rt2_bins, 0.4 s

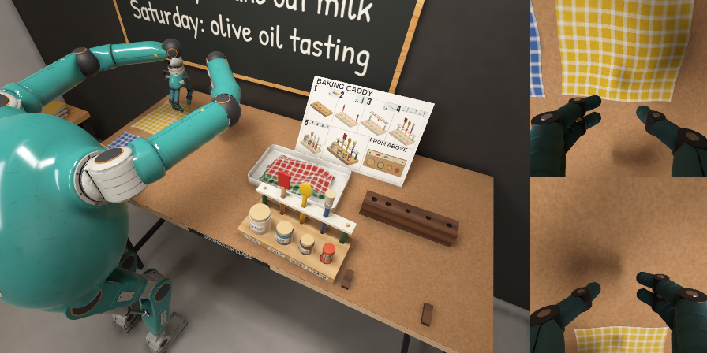R 619 -113 105, 0 0 -100, -100 -4 0, 44, tips 0 -31 146, 12 30 147, -12 30 147. L 616 85 110, 0 0 -100, 100 3 0, 43, tips 0 31 146, 12 -29 147, -12 -30 147. Base. Camera -196 -774 828, 61 35 -71, 50 -87 0

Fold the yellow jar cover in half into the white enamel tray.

0 128 128 128 128 128 128 166 128 128 128 128 128 128 128 128 128 128 128 128 128 128 128 167 128 128 128 128 128 128 128 128 128 128 143 128
